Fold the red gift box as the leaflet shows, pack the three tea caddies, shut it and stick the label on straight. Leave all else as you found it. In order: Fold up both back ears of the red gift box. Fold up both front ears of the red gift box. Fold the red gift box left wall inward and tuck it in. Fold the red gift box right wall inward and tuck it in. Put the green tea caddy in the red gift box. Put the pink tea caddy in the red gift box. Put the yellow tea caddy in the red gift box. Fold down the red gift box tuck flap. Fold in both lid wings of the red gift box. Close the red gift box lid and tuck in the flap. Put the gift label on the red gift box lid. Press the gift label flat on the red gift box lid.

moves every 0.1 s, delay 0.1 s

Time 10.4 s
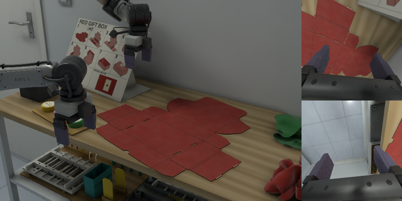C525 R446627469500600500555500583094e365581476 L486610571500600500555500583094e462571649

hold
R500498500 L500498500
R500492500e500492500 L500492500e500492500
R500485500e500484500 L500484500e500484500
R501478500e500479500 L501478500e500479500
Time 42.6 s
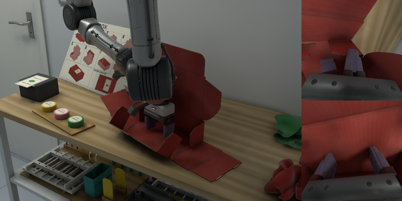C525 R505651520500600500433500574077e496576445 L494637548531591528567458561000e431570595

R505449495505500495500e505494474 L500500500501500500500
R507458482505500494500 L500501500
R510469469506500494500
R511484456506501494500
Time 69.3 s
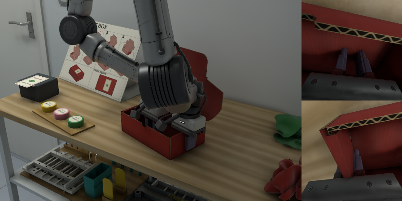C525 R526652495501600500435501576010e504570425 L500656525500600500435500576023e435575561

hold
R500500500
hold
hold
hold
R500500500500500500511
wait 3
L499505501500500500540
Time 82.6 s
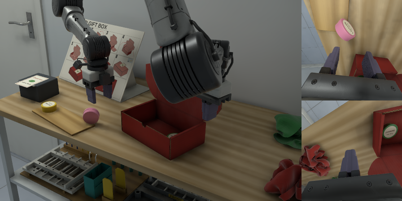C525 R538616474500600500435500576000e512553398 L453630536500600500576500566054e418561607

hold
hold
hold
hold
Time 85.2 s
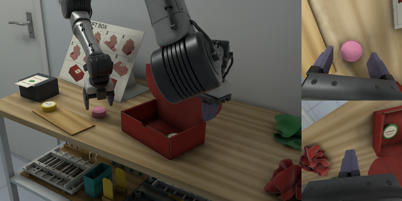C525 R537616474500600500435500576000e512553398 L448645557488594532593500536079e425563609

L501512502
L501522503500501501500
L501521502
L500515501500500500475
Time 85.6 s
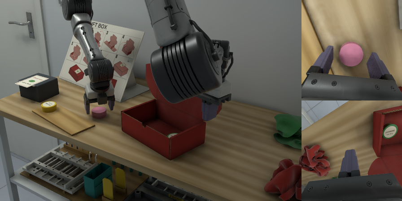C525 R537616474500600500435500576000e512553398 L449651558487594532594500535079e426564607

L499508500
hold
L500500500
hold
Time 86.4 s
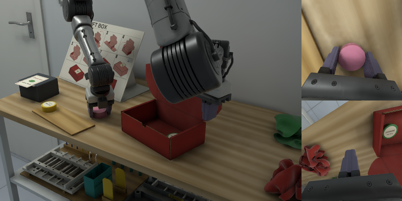C525 R537616474500600500435500576000e512553398 L449654558488594532593500536056e427565606

R483498511511495504540 L502483498495502493500
R468496521521491507540 L504468497490504486500
R460495526526490509540 L505465496486506480500e486475534
R460494527528489510540 L507468495483506476500e486473533
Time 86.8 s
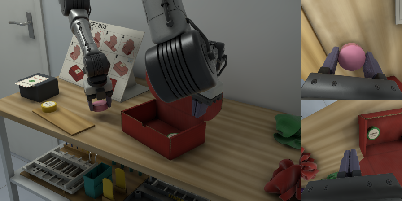C525 R528615480492598520429481567006e509551396 L450645557502597522594491532056e424561612

R460492526528489510540 L510470491481507474500e486474529
R459492525528489510540 L512471488481507474500
R459493526528489510540 L516473485481507474500
R461493527528489510540 L519476482481507474500
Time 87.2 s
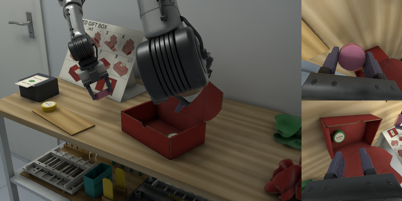C525 R509612493471576558425444536046e505549392 L456630552543590489587461530056e417549626

R464495529527489510532 L521478480481507474500
R466498531527489510500 L521478479481507474500e496497500
R468500533527489510500e490524526 L521479480482507474500e501502498
R470501534527489510500e480530533 L520479480482507474500e508507498
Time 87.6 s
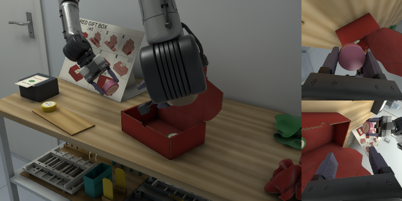C525 R494611507451543576432427497078e505555399 L465621543570561462572440536056e416547626

R470501534528489510500 L519478479481507474500e517512498
R472501535527489509500 L518479481482507476500
R470503537522492507500 L511486488489504484500
R470504537515495504500 L503495496496502494500
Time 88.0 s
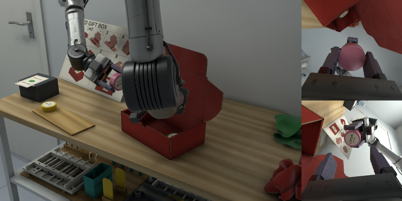C525 R482612522437506577444428460078e495568418 L471613536580525445554429546056e423552625

R479503524507497502500 L499499499
R494501509
hold
hold
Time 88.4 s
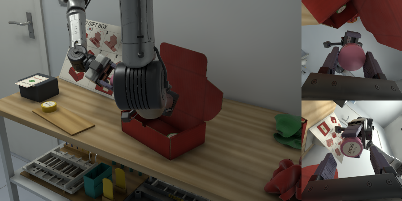C525 R477612529434500576447429454078e492572425 L471613535579524444554429546056e423552625

R491501508
R484501516
R483500518
R487500514500500500474
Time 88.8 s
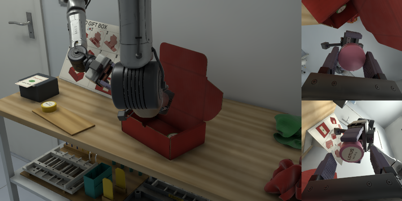C525 R473613533434500576447429454078e490572427 L471613535579524444554429546056e423552625

R494500507
R498500502
hold
hold
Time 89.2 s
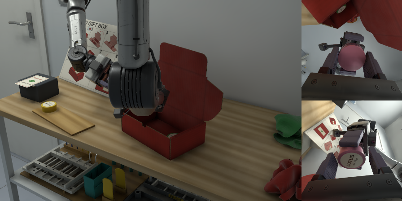C525 R470613536434500576447429454063e488573430 L471613535579524444554429546056e423552625

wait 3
L500500500500500500522
hold
hold
R500500500
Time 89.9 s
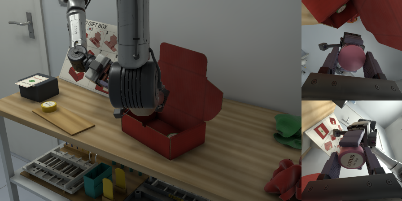C525 R470613536435500576446429454056e488573430 L471613535579524444554429546056e423552625

hold
hold
hold
hold
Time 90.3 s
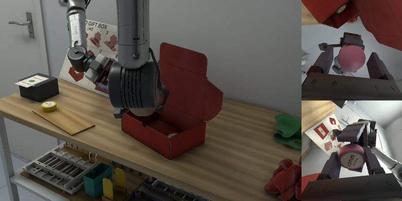C525 R470613536434500576447429454056e488573430 L471613535579524444554429546078e423552625

R502500498499500499500 L496499503
R513502487496498494500e518495487 L477496514501499503500
R523505477491496488500 L457494525502497508500
R525508477486495481500 L449502526505493517500
R521510483483493476500 L451512521508490525500
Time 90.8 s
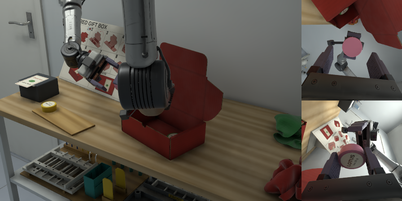C525 R475614531433511573441431457056e495571425 L462611541579530446557432546078e419546629

R520512487482493474500 L452518515509489529500
R522513490482493473500 L452521514510489529500
R521514491481493474500 L451522513510489529500
R522514493481493474500 L450521513510489530500
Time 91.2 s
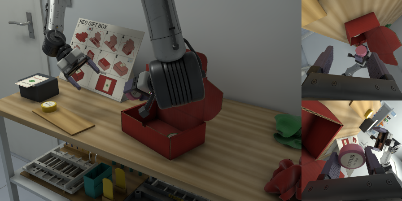C525 R485619524440559555420449467056e513566421 L438619550564570467575455549078e406537630

R524514493481493473500 L449520513509489531500e492497496
R525513493481493473500 L450520513509489530500e496501495
R525513492481493473500 L451523515510489530500e498504494
R525512493481493473500 L453527517510489529500
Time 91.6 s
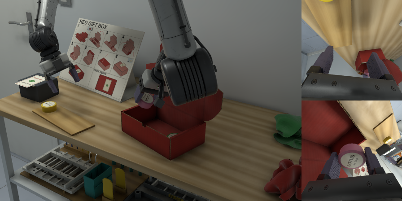C525 R496625520466590528408474470056e518568429 L416628556530594487580482557078e403536627

R526512493481493474500 L460534522508491524500
R525511493483494477500 L469538525505494517500
R516506495490496486500 L483526518503496509500
R505502498496499495500 L495510506
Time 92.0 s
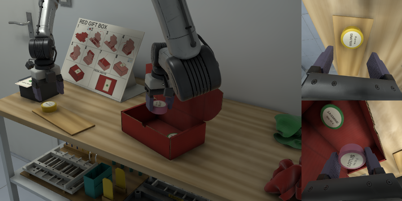C525 R506630517498600502406499465056e520569437 L400642566500600500576500565078e404540625

R500501499499500499500 L500502500500500500500
hold
R500503500 L501501501
R500520500 L500505500
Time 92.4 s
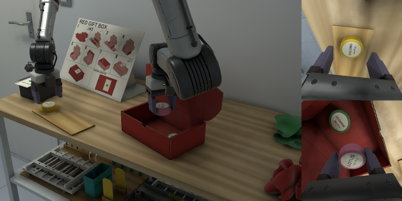C525 R506630517500600500407500464056e520569438 L400643566500600500576500565078e404540625

R499538500 L500510500
R499546500 L500513501
R500544500 L500514500
R500532500 L500514500
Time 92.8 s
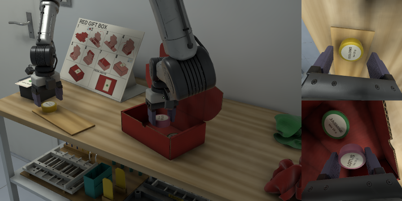C525 R506644517500600500407500464056e517571441 L400647566500600500576500565078e404542623

R499518500500500500516 L500512500500500500474
R500507500 L500507500
hold
hold
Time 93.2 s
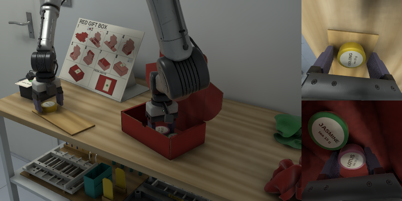C525 R506653517500600500407500464056e515572444 L400652566500600500576500565078e405544620

hold
L500500500
hold
hold
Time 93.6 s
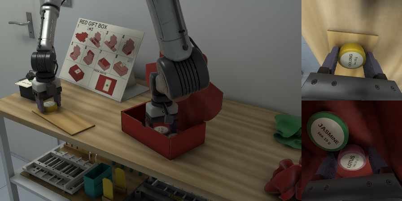C525 R506654517500600500407500464072e515572444 L400652566500600500576500565057e405544620

R500496500 L500496500
R500475500 L500474500
R501452500500501500460 L502452499e498476524
R503444497500506500460 L514448495
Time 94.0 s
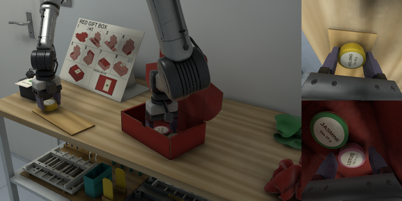C525 R506646517500600500407500464072e517571440 L400644566500600500576500565056e404539626

R507449491500513500460 L530458489
R515462479500521500500 L545476482
R522476469500527500460 L556493479
R527485463499529500460 L561501477
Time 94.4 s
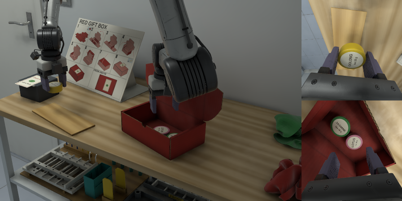C525 R511627511500600500401500487054e517568428 L414629561500600500576500565056e408540628

R529489461500530500460 L560501478
R528490462500530500460 L559501479e525530484
R528490462500529500500 L559501478e528531482
R529490462500529500500 L559500478e529530480
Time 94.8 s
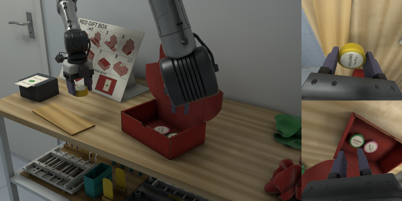C525 R521622497500600500403500526022e515563416 L437630552500600500576500565056e415549623

R528490462500529500500 L558500478e531529478
R528490462500529500500 L558501479
R527491465500527500500 L559501479
R516495478499517500500 L559500479
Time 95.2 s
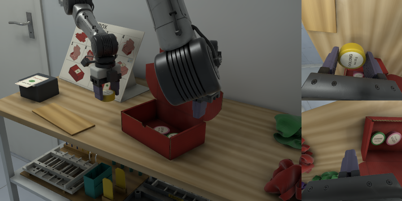C525 R535617478500600500427500569000e513553399 L465630541500600500576500565056e432564610

R505498493 L558501479
L558501480
L555500480
L534499487
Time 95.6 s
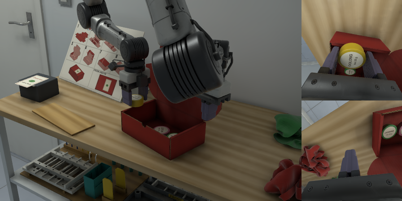C525 R537616474500600500434500575000e513553398 L487631533500600500576500565056e444571601

L511500496
hold
hold
L500519500
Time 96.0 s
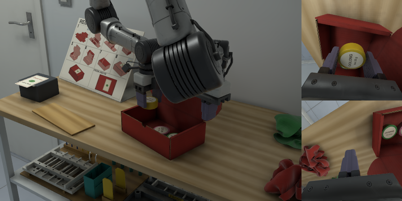C525 R537616474500600500434500575000e513553398 L496631529500600500576500565056e451573596

L499539500
L499546499
L500543499
L500531500e507502492
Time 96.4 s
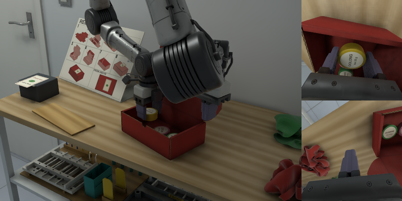C525 R537616474500600499434500575000e513553398 L496647529500600500576500565056e452574592

L499518501500500500516
L500507501
L500502499
hold
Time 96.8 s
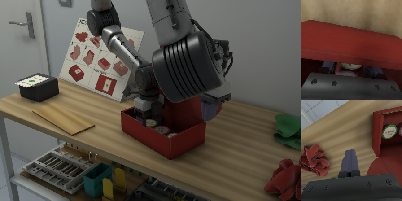C525 R537616474500600500434500575000e513553398 L496653529500600500576500565061e453574591

hold
hold
R501498501501500501500 L500496501500500500460
R504488509505501507500 L500476500500499500460
